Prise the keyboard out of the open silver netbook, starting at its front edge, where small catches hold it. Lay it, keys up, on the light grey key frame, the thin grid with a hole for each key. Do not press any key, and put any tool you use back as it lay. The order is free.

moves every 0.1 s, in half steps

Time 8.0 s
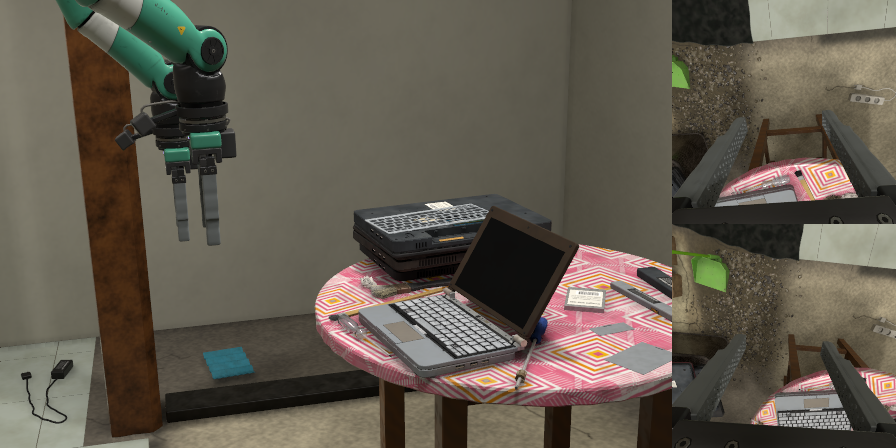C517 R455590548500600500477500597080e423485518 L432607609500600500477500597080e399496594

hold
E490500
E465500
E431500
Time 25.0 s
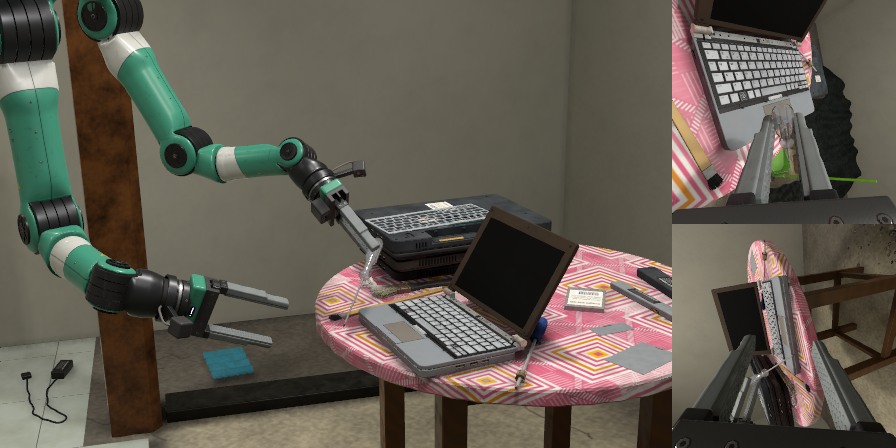C517 R475630564588537530459591510060e383597591 L513623625556556439504425434018e422587684

L506490504511510483500
L503496501
hold
hold
B500499501
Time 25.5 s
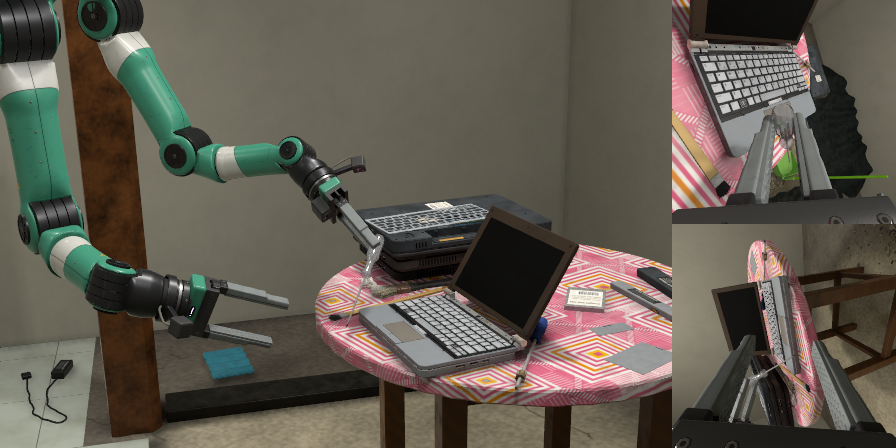C517 R475630564588537530459591510060e383597591 L513622625557555439498427432018e421588685

B500495508
B500488519
B501479533
B502471545
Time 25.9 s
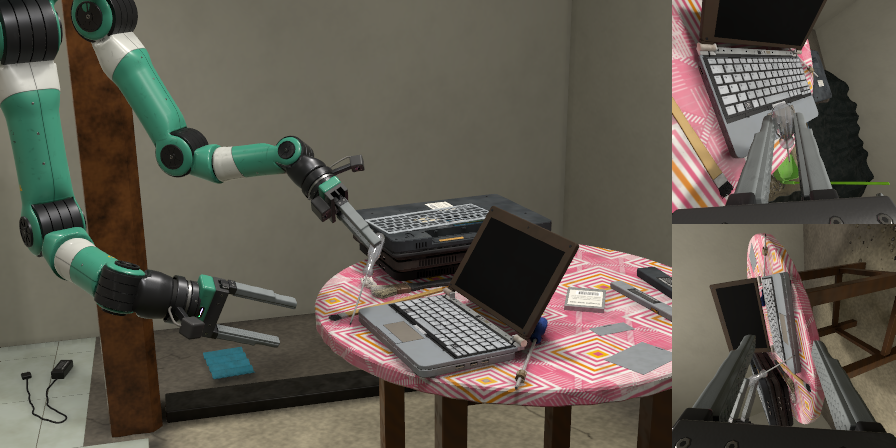C517 R479630565587537534459591508060e386597587 L514622627560555442501427432018e419588682

B502464556
B502459564
B503456571
B504453576
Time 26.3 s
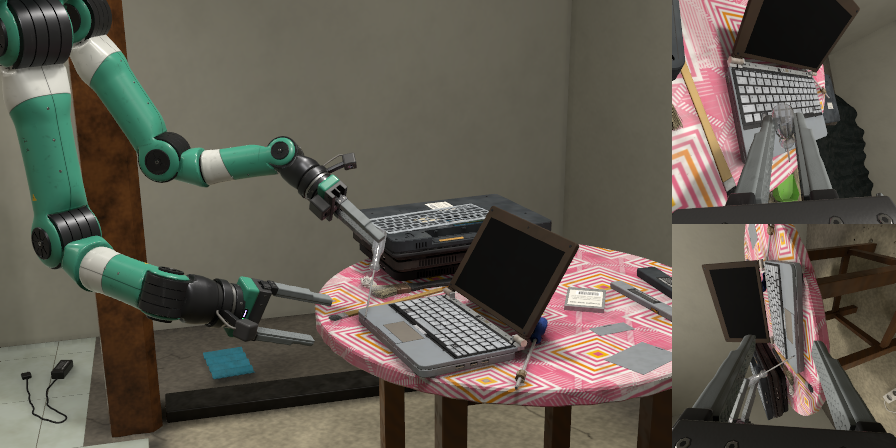C517 R493630567579537549458591500060e397597572 L516622635570555454514427434018e412588671

B504452578
B504452577
B504454574
R500500502 B503457569
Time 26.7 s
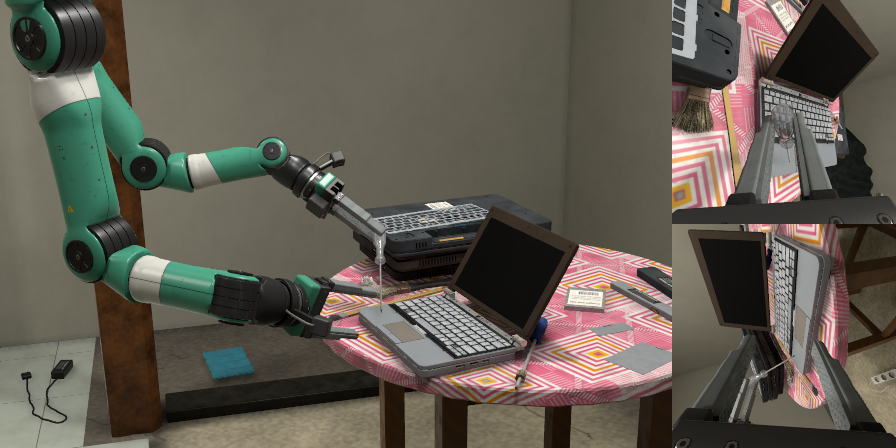C517 R509630573566537566459591491060e415597557 L516622645578555471529427438018e407588657

B502461561
B502467552
B502475541
B500483529
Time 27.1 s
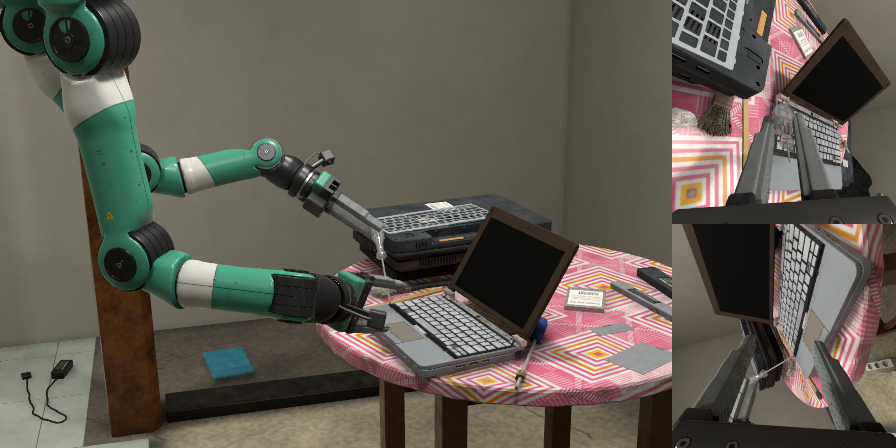C517 R520630580554537576461591484060e429597549 L515622651582555484538426444018e405588646

B499491515
hold
hold
hold
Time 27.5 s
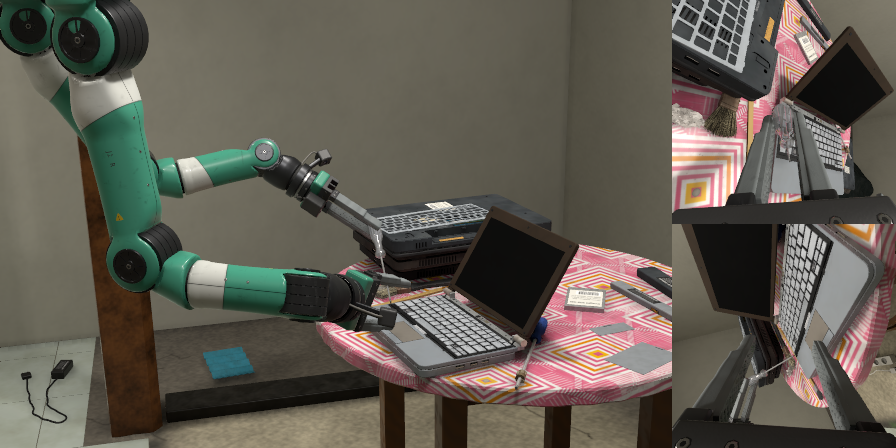C517 R521630581552537577461591483060e431597547 L514622653582555486540427445018e405588645

hold
hold
L513504492500502500500
L523508486500504500500
